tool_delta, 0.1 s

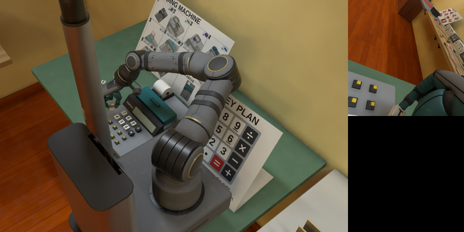R -207 1011 945, 1 100 1, -100 1 -8, 6, tips 13 25 104, 13 51 105, 6 37 53. Base. Camera 1101, 1 75 66, 100 -1 0

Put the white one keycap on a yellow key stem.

R520506517498501454494t501510497i501491497m500500501 B500500500
